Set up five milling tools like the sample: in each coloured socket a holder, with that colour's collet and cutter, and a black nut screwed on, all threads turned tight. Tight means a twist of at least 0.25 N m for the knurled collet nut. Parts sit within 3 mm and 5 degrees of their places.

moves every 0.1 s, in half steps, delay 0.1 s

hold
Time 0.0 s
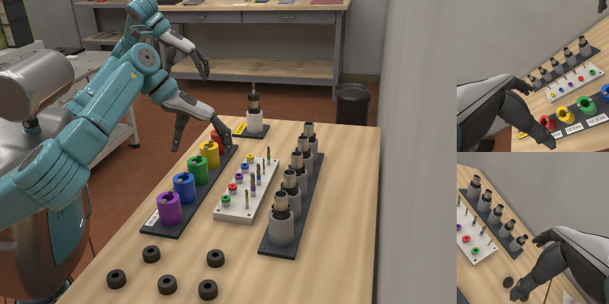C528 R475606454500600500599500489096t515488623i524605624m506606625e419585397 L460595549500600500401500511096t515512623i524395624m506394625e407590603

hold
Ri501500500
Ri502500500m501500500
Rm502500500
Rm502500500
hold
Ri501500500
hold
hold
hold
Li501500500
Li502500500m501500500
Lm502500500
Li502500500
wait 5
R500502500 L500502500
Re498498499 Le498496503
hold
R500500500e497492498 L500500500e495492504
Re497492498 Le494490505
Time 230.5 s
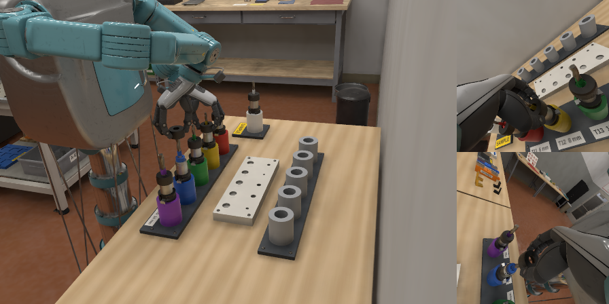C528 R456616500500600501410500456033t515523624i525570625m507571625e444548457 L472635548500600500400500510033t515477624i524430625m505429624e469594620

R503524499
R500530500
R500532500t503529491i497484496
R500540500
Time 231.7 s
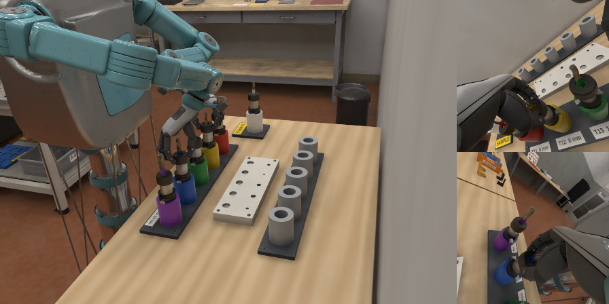C528 R456635500500600500410500456033t516522624i525570626m507571625e444559460 L472635548500600500400500510033t514477624i524430625m507428625e469594620

hold
R502500501500506500500 L500500500502506501500
R502500501500532500500 L500500500502532501500
R500500500500562500500 L502500501500562500500t504470490e516454557
R500502500500588500500 L502502501500588500500
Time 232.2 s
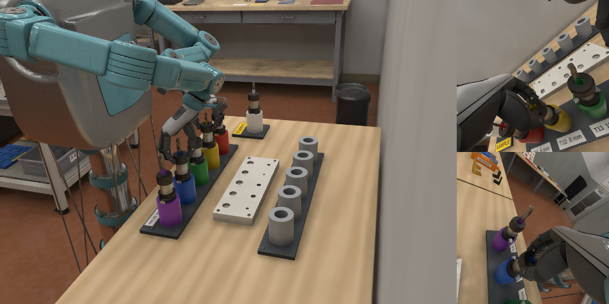C528 R456635500500600500405500470033t516522624i525570626m507571626e442560457 L472635547500600501403500525033t513477624i524430625m507428625e471589625

R500502500500604500500e463512440 L500502500500606500500
R500500500503612499500 L500502500499614502500
R500500500503610499500e447506426 L500502500501612503500e516412550
R501502498500600500500 L500502500501602503500
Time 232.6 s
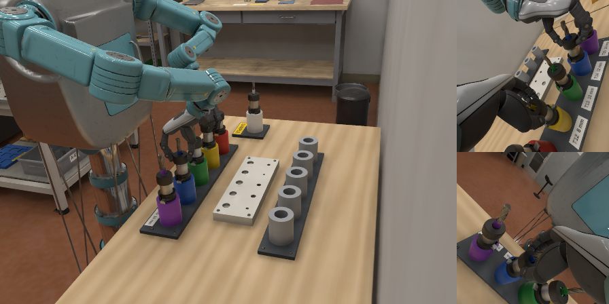C528 R456635500500600500415500552034t516522624i525570625m507571625e433562444 L472635548500600501456499590033t514477624i524430625m507429625e474572640

R501502498500590500500t503527492i497485496m500487496 L498502499499592502500
R501500498500582500500e447498446 L497502501499584502500e536428476
R501500498500574500500 L498502499499574502500
R501500498500570500500 L500502500502568501500
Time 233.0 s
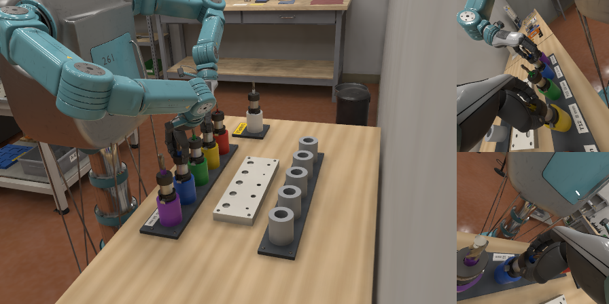C528 R456635500500600500461500592034t516522624i524570626m507571626e422562432 L472635548500600500516500599033t514477624i524430625m507429625e480558637

R501500498501568498500e458488466 L500502500502566501500
R501502498501568498500 L501502498502570501500e509520470
R501502498500572500500 L500502500500574500500
R501502498500574500500 L498502499500576500500
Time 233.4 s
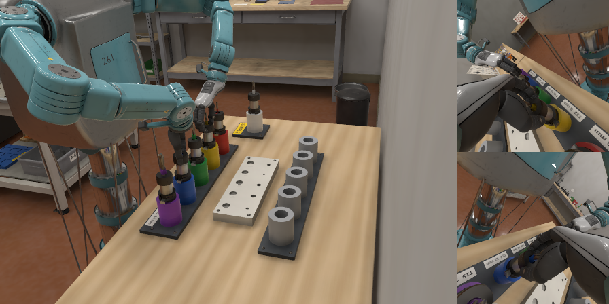C528 R456635500500600500504500600034t516522624i524570626m507571626e414559426 L472635548500600500556500583033t515477624i524430625m507429625e483558630

R498502499500574500500e458516480 L498502499502578501500
R498502499502574501500e444552486 L498502499502578501500
R498502499502576501500e439574494 L498502499500578500500
R498502499499584502500 L498502499501584498500
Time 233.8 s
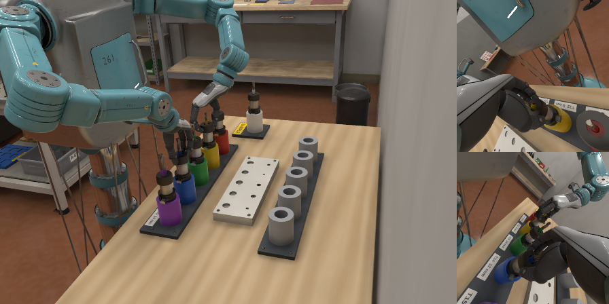C528 R456635500500600500555500583034t516522624i524570626m507571626e404567423 L472635548500600500591500541033t515477624i524430625m507429625e486561617

R500502500497594501500 L498502499501594498500
R501502498498604499500 L498502499503602499500e505498409
R501502498501612498500 L498502499503608499500
R501502498500614500500 L498502499501614498500e497488410
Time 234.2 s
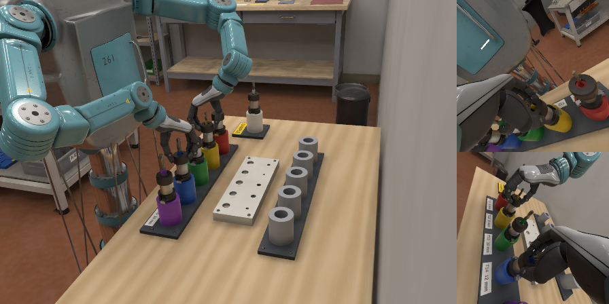C528 R456635500500600501598500519034t516522624i524570626m507571626e400583429 L472635548499600500593500464033t515478624i524430625m507429625e488561599

R500502500499614502500t502525493i498486497m499488496e540584586 L498502499501616498500t503471491
R500502500497596501500t501513497i499493498m500494498 L500502500501596498500t501486497i499507499m500506498
R498502499497566501500t500501500i500501500m501500500e531540561 L500502500501566498500t499500500i499500500m500499500
R498502499497518501500t500499500m501501500 L500502500501516498500t499501500i500499500
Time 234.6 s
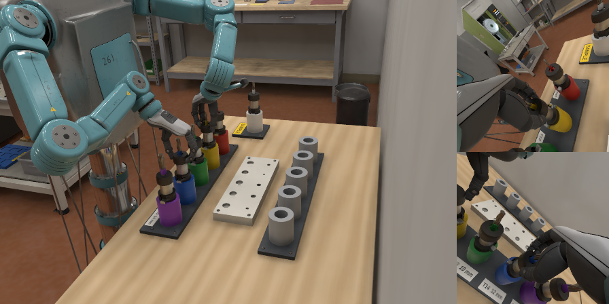C528 R456635500501600501588500453035t516521624i524571626m507571626e406596444 L472635548499600500550500413035t516479624i524429625m507429625e487559587

R500502500497466501500t500499500i500502500m500502500 L500502500501466498500t499501500i500498500m500498500
R500502500499424502500t500499500i500502500m500502500 L500502500500424500500t499501500i500498500m500498500e506510541
R500500500499400502500t500498500i500503500m500503500 L500500500500400500500t500503500i500497500m500497500
R498500499500388500500t499494500i500506500m500506500 L502500501500390500500t500506500i500495500m500495500
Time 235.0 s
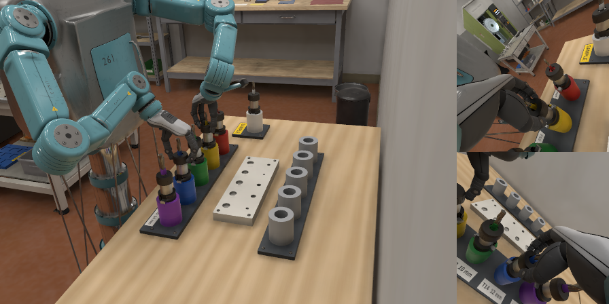C528 R456635500500600500599500486040t516518625i524573626m507573626e403588433 L472635547500600500577500436039t515481624i524427625m507426625e487560594

R497500501502384501500t499495500e480410435 L501500503500388500500t500505500e502508589
R499500502502390501500t499498500 L502500501500390500500t500502500
R500498500502398501500 L500500500500398500500
R501498498502406501500e541418487 L500500500498406499500e488496587
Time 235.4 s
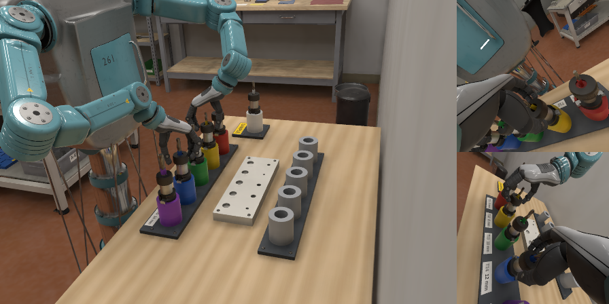C528 R456636500500600499578501562049t516514625i524578626m507579626e402571423 L472635548500600501599500511048t515485624i524422625m507422625e487562613

R503498499502414501500 L500498500498414499500
R504498498502422501500 L500500500497420501500
R504500498502424501500 L499502502499424502500e485488560
R503500499502424501500e536508522 L501500503500426500500
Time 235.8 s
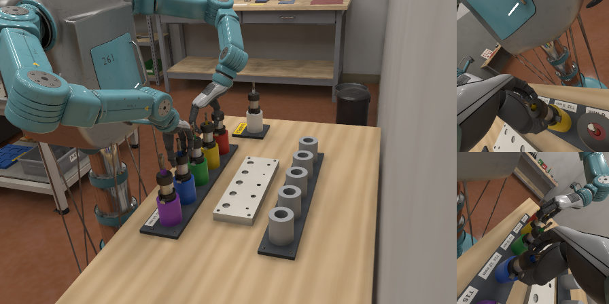C528 R456635500500600499529501596049t515515625i524578626m507579626e412560425 L472635547500600500575500567048t515485624i524422625m507422625e484560627

R501498503502424501500 L500498500500426500500
R498498503502424501500 L498500499498424499500e484492540
R501500503500424500500 L497500501498424499500e474524545
R502500501500424500500 L497498501499426502500e461558549
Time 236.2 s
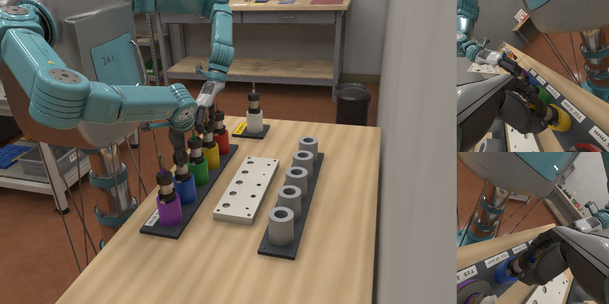C528 R456635500500600500467500594049t515515625i524578626m507579626e420563431 L472635548500600501522499597048t515485624i524422625m507422625e480559636

R500500500498422499500 L500500500499422502500e454576541
R500500500498414499500 L503500499500412500500
R500500500500406500500 L503500499499404497500
R500500500500396500500e559492570 L504500498499394497500
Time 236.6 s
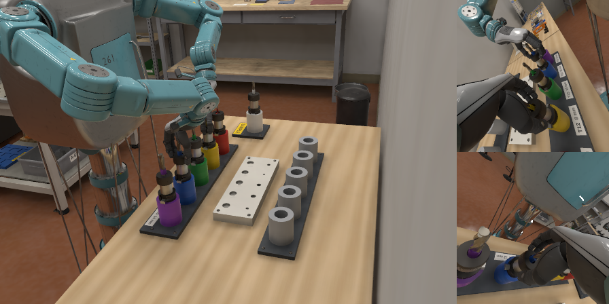C528 R456635500500600501418499557049t515515625i524578626m507579626e432564442 L472635548499600501462499592048t515485624i524422625m507422625e472575642

R501502498498390499500 L504498498499388497500
R503502499498388499500 L501498498499386497500
R500502500498390499500t500504500i500497500m499497500e540484562 L500500500499388497500t500497500i499502500m500502500
R501500498498414499500t500509500i500491500m499491500 L498500499501414498500t500491500i499508500m500508500
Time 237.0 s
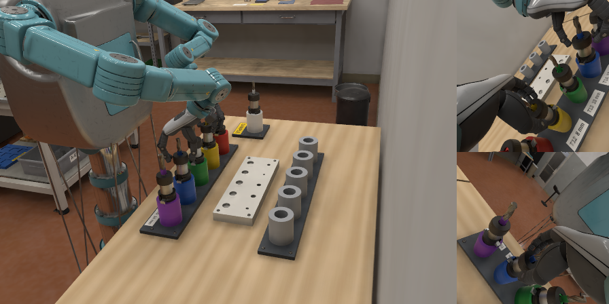C528 R456635500500600501402500480048t515516625i524578626m507578626e441562457 L472635548500600499406500535047t515485624i524422625m507422625e467592628

R501500498498444499500t500513500i500487500m500487500 L497502501503444499500t500487500i500512500m500512500e488536440
R500500500498474499500t500508499i499496500m500496499 L498502499503472499500t500498500i500501500m500501500
R500500500500492500500t501517496i499494498m500495497 Lt501490498i499502499m500502498
Rt502529491i498489496m499490495 Lt503478494i498507498m499508496
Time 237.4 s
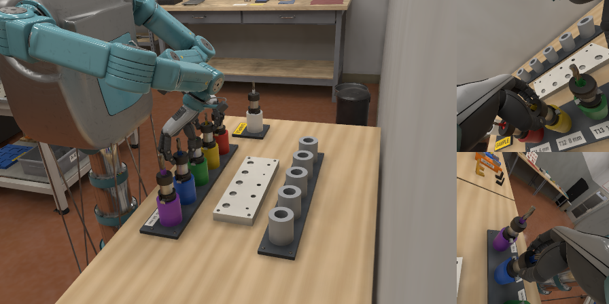C528 R456635500500600500410500456036t516521625i524572626m506572626e443560460 L472635547500600500400500510037t514479624i524428625m507427625e465597620

R500500500500500500500t502530490i498487496m499488495 Lt504470490i498513496m499513495
R499500502498504499500t502532489i498483496m500484495 L502500501500504500500t503472491i499513497
R497500501500528500500 L502500501500528500500t503471491i499516497m500515496
R497500501500558500500 L502500501500558500500
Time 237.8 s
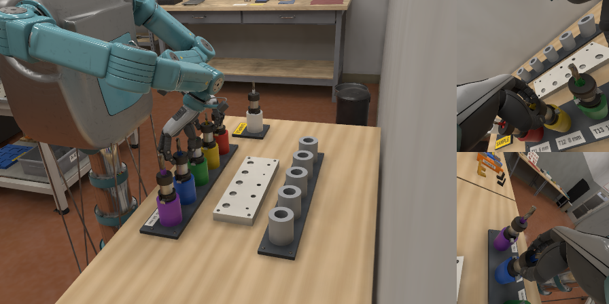C528 R456635500500600500407500463034t515523624i524571625m507572625e443561459 L472635548500600500402500518033t516477624i524428625m506428624e465596623

R498500499500586500500e475510456 L503500499500586500500
R500500500500604500500 L500500500500606500500t502470490i498514496
R500500500502612501500t504531490i498485496m499485495 L500502500500614500500e524410575
R500500500502612501500e445510428 L498502499502614501500
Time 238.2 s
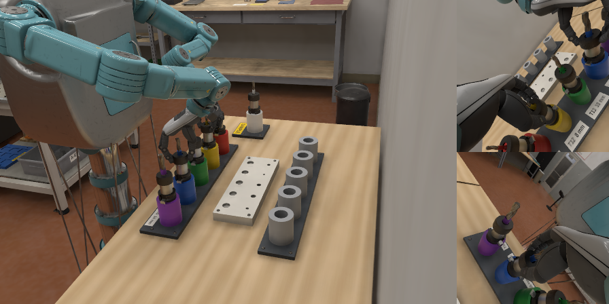C528 R456635500500600500405500532034t515523625i525571625m507572625e436564448 L472635548500600501437500577033t515477624i524430625m507429625e470581638

R500500500500604500500t504529490m499486495 L499502502501606503500
R500500500500596500500e442496436 L499502502498598503500
R500500500501590498500 L497502501499592502500
R500500500501584498500 L500502500499584502500
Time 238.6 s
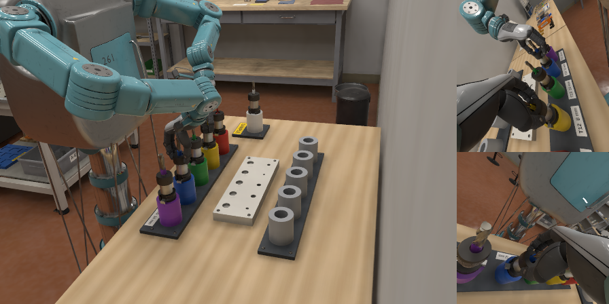C528 R456635500500600499444500583034t515523624i525571625m506571625e424563434 L472635548500600501496499600033t515477624i523429625m507428625e476566640

R500500500502580501500 L500502500501580503500
R500500500502578501500 L501502498500578500500
R501500498500578500500e457482468 L501502498500580500500
R501500498498580499500 L500500500499582502500
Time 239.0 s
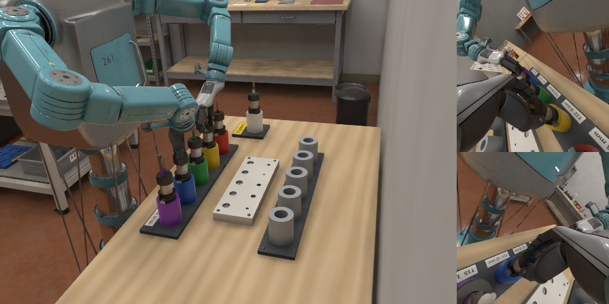C528 R456635500500600500499500600034t515523624i525571625m506571625e414562426 L472635548501600500552499586033t515477624i524429625m507429625e482562632

R500500500500580500500e456506479 L498500499501582503500e522506437
R499500502502580501500e443550487 L498502499502582501500
R499500502502582501500e436576497 L498502499501582498500
R500500500500588500500 L498500499500588500500
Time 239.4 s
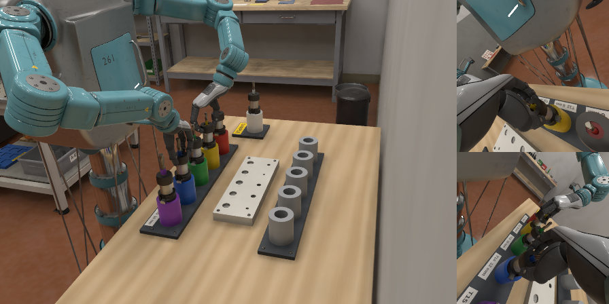C528 R456635500499600500554500584034t515523624i525571625m506571625e403569423 L472635548500600500591500542033t515477624i524429625m507429625e486563618

R500500500498596499500t504530490 L498500499500594500500
R503500499498604499500 L498502499503602499500e506496407
R503500499500610500500 L498502499501610498500
R501500498500614500500 L498502499501614498500e499480407
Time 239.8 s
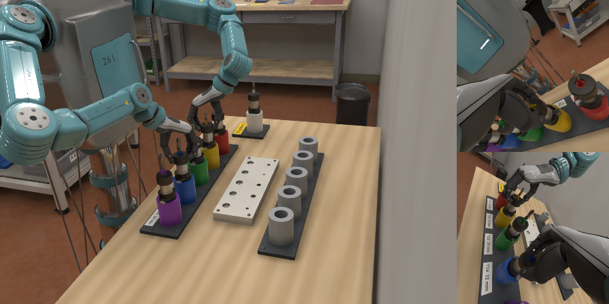C528 R456635500499600501598501519034t516523624i525571625m506571625e399585430 L472635548500600500593500463033t516477624i524429625m507429625e487563600

R501500498498616499500t504529491 L498500499501614498500t502471491i499513497m499513496
R501500498497596501500t501514497i499493498m500494498 L498500499503594499500t500486497i499506499m500506498
R500500500497566501500t499500500i500501500m500501500 L497500501501564498500t499500500i499500500m501500500e496486461
R500500500497518501500t500499500 L497502501501516498500t499501500i500499500m500499500
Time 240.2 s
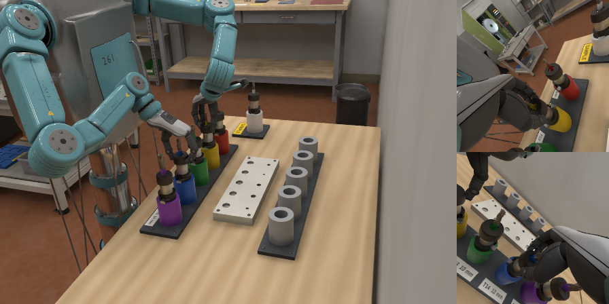C528 R456635500500600501590500457035t516522625i525571625m506571625e403599445 L472635547499600500554501416034t516478624i524429625m507429625e486559587

R501500498497466501500t500499500i500502500m500502500 L500502500500466500500t499501500i500498500m500498500
R501500498499424502500t501499500i500502500m500502500 L500502500500424500500t500501500i500498500m500497500
R500500500499400502500t500498500i500504500m500503500e472424415 L500500500500400500500t500502500i500497500m500497500e507512563
R497500501500388500500t500494499i500505500m500506500 L500500500500390500500t500506500i500494500m500495500
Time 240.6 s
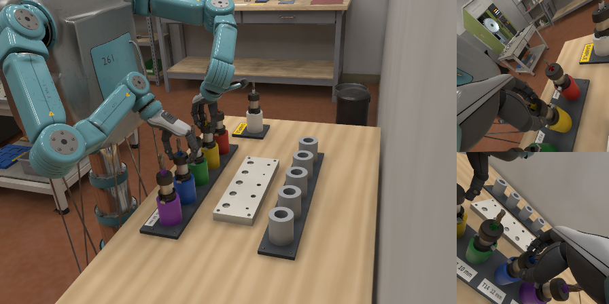C528 R456635500500600500600500496041t516518625i525574625m506574625e400591435 L472635547500600500583500444041t515482625i524426625m507425625e487561595

R497502501500384500500t499495499i499504500m500504500 L502500501500388500500i500496500
R497502501502390501500t499497500 L501500503500392500500t500503500e498504594
R500500500502398501500t499500500 L502500501498398499500
R501498498502404501500e544422482 L500500500498404499500t500499500
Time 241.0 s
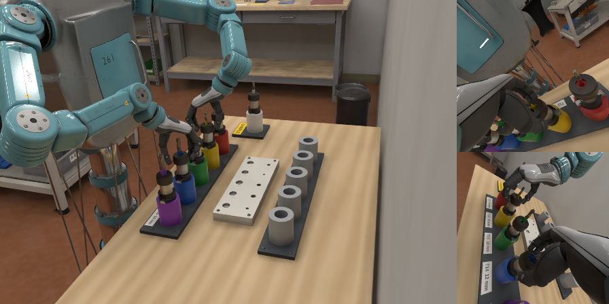C528 R456636500500600499579501562050t515514624i524578625m506578625e400574424 L472635548500600501599500510049t515486625i524422625m507421625e487562613

R501498498502412501500t500501500 L500500500499412502500e486492580
R504498498502418501500t500501500 L500500500499416502500
R503500499502420501500 L500500500498420499500
R502500501502420501500 L499500502498422499500
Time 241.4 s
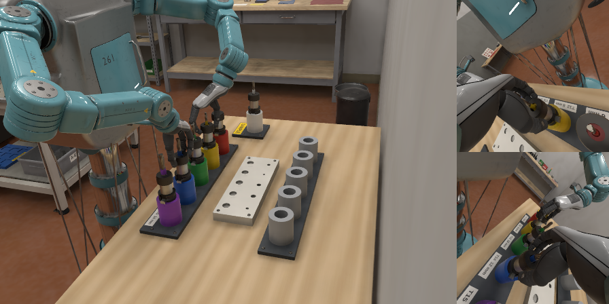C528 R456636500500600499520501598049t515515624i524578625m506578625e410564425 L472636548500600501568499573048t515485625i524422625m507421625e484561628

R501498503502420501500 L499500502498422499500
R502498501502422501500 L499500502500422500500
R500500500500424500500 L498498499499424502500e473526542
R500500500500424500500 L497498498499426502500e458564546
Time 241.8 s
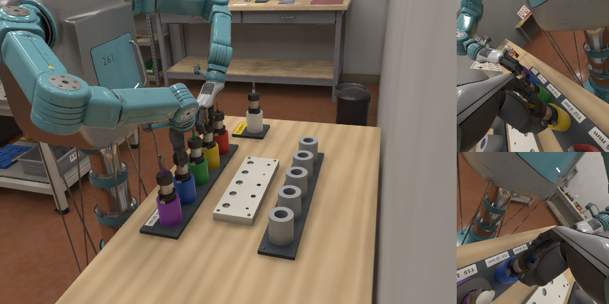C528 R456635500500600500463500593048t515515624i524578625m506578625e420566432 L472635548500600501519499598048t515485625i524422625m507421625e479561637

R500500500498418499500 L500500500500420500500
R502500501498410499500e562494558 L503500502499410497500e457574519
R500500500498404499500 L503500499499400497500
R500500500498396499500 L503500499498392499500
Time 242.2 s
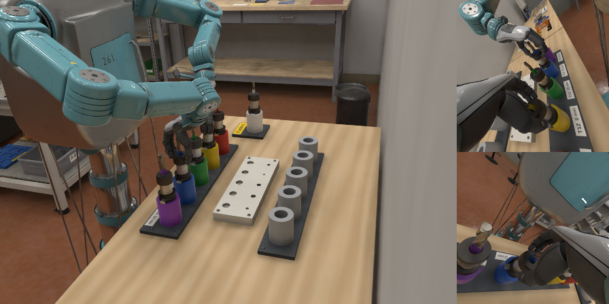C528 R456635500500600501415500552048t515515624i524578625m506578625e432566443 L472636548499600501457499590048t515485625i524422625m507421625e471577641

R500500500498390499500e558482574 L504500498498386499500
R500502500497386501500e552472573 L501500498499384497500
R501502498498396499500t500504500i500496500m500496500 L500500500501394498500t500496500i500504500m499504500
R501502498498424499500t500510500i500491500m500490500 L499500502503422499500t500490500i500509500m499509500
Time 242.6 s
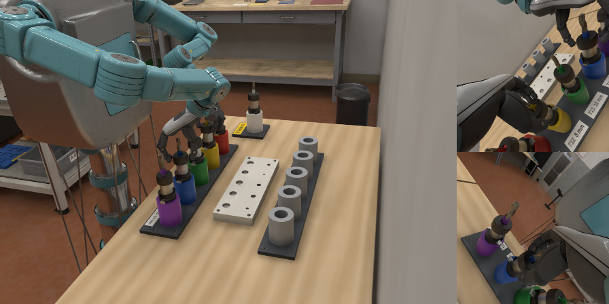C528 R456635500500600501403500476047t515516624i524577625m506578625e442562457 L472635548499600499405500531047t515484625i524423625m507422625e465594627

R500500500500454500500t500512500i500488500m500488500 L497500501503452499500t500488500i500512500m500512500e491530450
R500500500500478500500t500501500i500499500m500499500 L498502499503478499500t500498500i500501500m500501500
Rt500509498i499498499m500498498 Lt502490498i499504499m500502499
Rt501521494i499492497m500492496 Lt504477493i498509497m499507496
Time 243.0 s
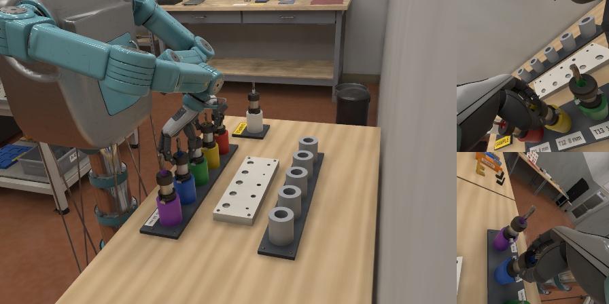C528 R456635500500600501411500455037t516520624i524572625m506572625e443561460 L472635548500600500400500509036t514479625i524428626m506428625e464598621

Rt502530491i498487497m499487495 Lt504473492i499512497m499511496
R500500500500510500500 L500500500501510498500t504471490i499514496m500512495
R500500500500538500500t502530491i498485496m499484495 L500500500500538500500t503475493i499513497m500510497
R499500502500568500500e485506470 L501500498500568500500t503475492
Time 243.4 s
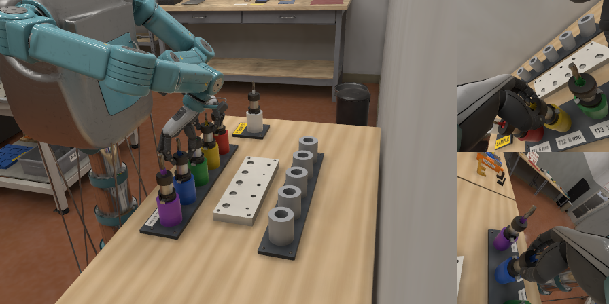C528 R456635500500600500408500461034t516523624i523571625m506572625e442562458 L472635548500600500401500516033t515477624i524428625m506429624e465596624

R499500502500592500500 L501500498500592500500t502482495i498510498m500507498
R500500500500606500500 L501500498500608500500t502479494i498511497m500508497e522416584
R500500500500612500500 L500502500499614502500t502476493i498513497m500510497
R500500500502610501500e446508431 L497502501501612503500t503473491i499514496m500511496
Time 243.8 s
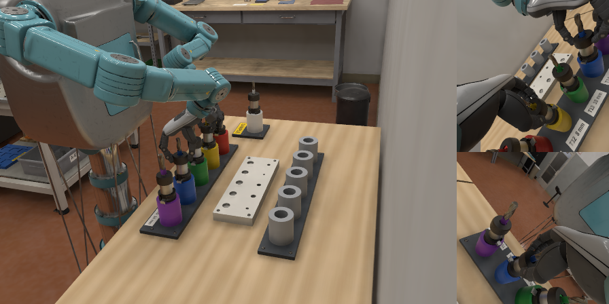C528 R456635500500600499408501538034t516523624i524570625m506571625e435564447 L472636548500600501442499582034t515477624i523428625m506429624e470580639

R500500500502602501500 L497500501501602503500t503472491
R500500500500594500500 L497502501499594502500e538428495
R500500500500588500500 L500502500499588502500
R503500499501582498500e445492452 L500500500499582502500
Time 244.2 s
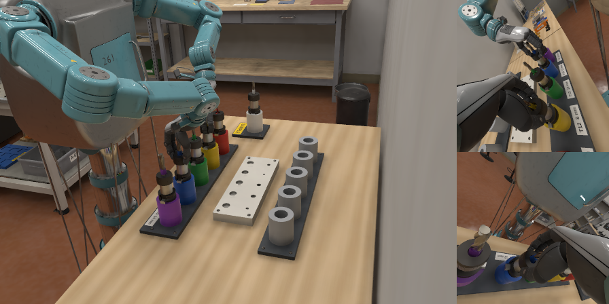C528 R456636500500600499448501585033t516523624i524570625m506571625e423565434 L472636548501600501501499600033t515477624i524428625m506429624e477565639

R503500499501578498500 L500500500502578501500
R501500498500578500500t501530490 L500502500502578501500
R501500498500580500500 L497500501501582503500
R501502498500582500500 L497500501499582502500
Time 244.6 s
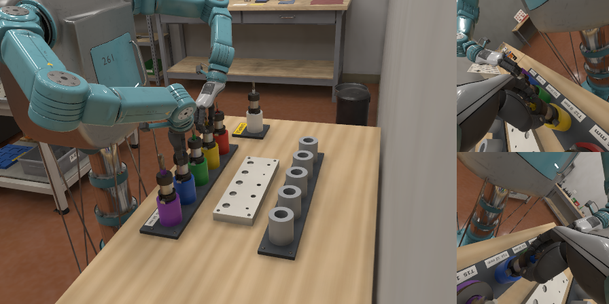C528 R456636500500600499503501600033t515523624i524570625m506571625e412563426 L472636548500600501555499583033t516477624i524428625m506429624e482562630

R500500500500580500500e453516480 L497500501500582500500
R500500500501580498500e441554491 L497500501500582500500
R500502500501584498500e436576502 L497500501500584500500
R501502498500590500500 L497500501500590500500
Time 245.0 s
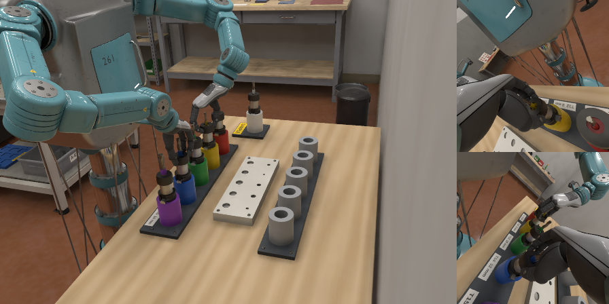C528 R456636500500600500558500581033t514523624i524570625m506571625e401572423 L472636548500600500593500538033t516477624i524428625m506429624e486564617

R501500498500596500500 L497502501501596498500
R504500498500606500500 L497502501503604499500e506494407
R504500498499612497500 L499500502503610499500
R502500497499614497500 L499500502501614498500e500478410
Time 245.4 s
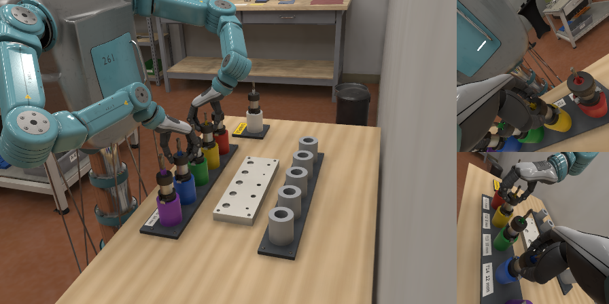C528 R456636500499600500598501522033t514523624i524570625m506571625e398588431 L472636547500600500594500467033t516477624i524428625m506429624e487563599

R501500498498610499500t502524493i499488497m500487496 L499502502501612498500t501478494i499512498m500509498
R500500500497586501500t501509498i500496499m500495499 L499500502501588498500t500491498i499505499m500503499
R500500500497554501500t500499500i500501500m500501500 L502500501503552499500t500501500i500499500m500499500
R502500501498500499500t500499500 L502500501500500500500t500501500m500499500e501494496
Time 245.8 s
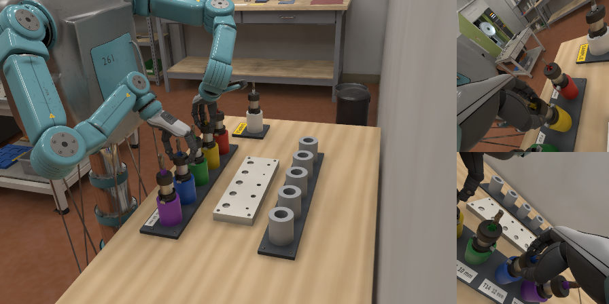C528 R456635500500600500588500452036t514521624i524571625m506572625e403601447 L472636547500600500549500413035t516479624i524428625m506428624e486560587

R500500500500450500500t500499500i499502500m500502500 L502500501500452500500t500501500i500498500m500498500
R500500500500414500500t500499500i500502500m500502500e477436418 L500500500501416498500t500501500i500497500m500497500
R500502500500394500500t499496500i500505500m500505500 L500502500501396498500t501504500i500495500m500495500
R499500502500386500500t500494500i500507500 L502502501498388499500t500506500e505510584
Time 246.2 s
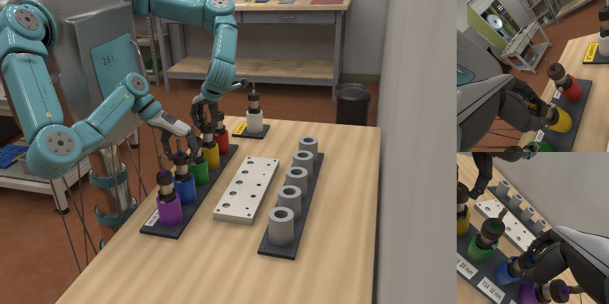C528 R456636500500600500600500502042t515518624i524574625m506575625e399590434 L472636547500600501586500449041t515481624i524424625m506425624e487562596

R497500501502384501500i500504500 L501500503497388501500t500504500i500498500
R497498501502390501500t501498500 L500498500499394502500m500499501
R500498500503398499500t501501500e529422472 L500500500500400500500e492500589
R502498501503406499500 L500500500498406499500
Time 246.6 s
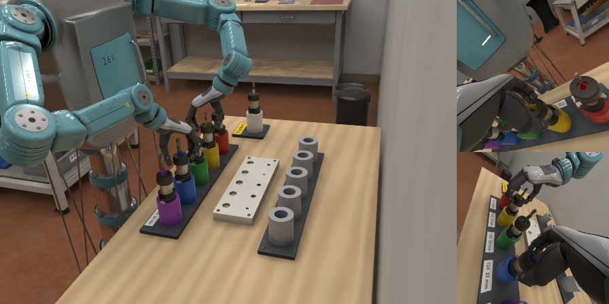C528 R456636500499600498575501566049t515514624i524578625m506578625e400574424 L472636548500600501599500516048t515485624i524422625m506422625e486563614

R504496498503412499500t500501500 L502500501498412499500
R503496499502414501500 L500500500497416501500e484488569
R503498499502418501500 L500500500498418499500
R502498501503420499500 L500500500498420499500
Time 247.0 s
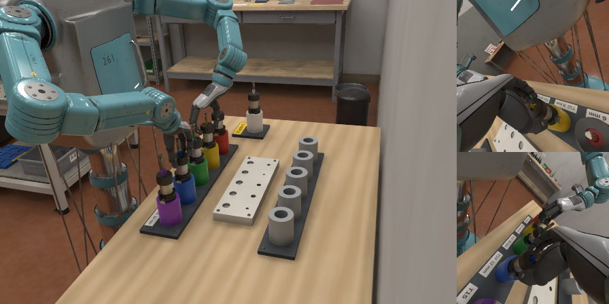C528 R456636500500600499521501598048t515515624i524578625m506578625e410566426 L472636548500600501569499572048t515485624i524422625m506422625e483560629

R502498501503422499500 L499500502500422500500
R502498501502422501500 L497498501499424502500e478512543
R502500501500424500500 L497498498497426501500e464548545
R502500501500424500500 L498500499497424501500e453572543
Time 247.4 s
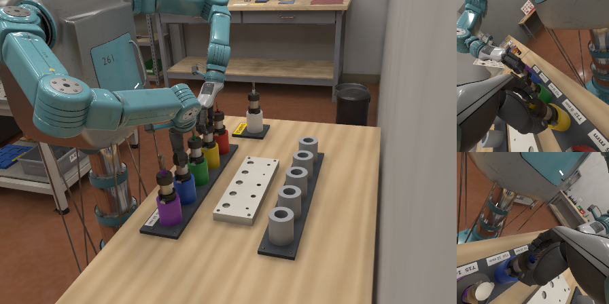C528 R456636500500600501464499593048t515515624i524578625m506578625e420568433 L472636548500600501520499598048t515485624i524422625m506422625e478563638

R500500500498416499500 L502500501500414500500
R500500500498408499500e563492561 L503500502501406498500
R500500500498400499500 L504500498499398497500
R500500500498392499500e562480572 L504500498499390497500
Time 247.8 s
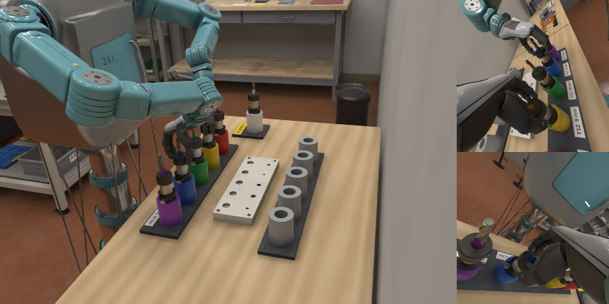C528 R456635500500600501411500546048t515515624i524578625m506578625e432567445 L472636548499600501450499586048t515485624i524422625m506422625e470578641

R500502500497388501500 L501500498498386499500
R501500498498386499500t500501500m500499500e546478566 L500498500499386497500t500499500m500501500
R501502498498406499500t500506500i500494500m500494500 L500500500501404498500t500493500i500506501m500506500
R501500498498436499500t500512500i500489500m500488500 L498500499503434499500t500488500i500511501m500512500
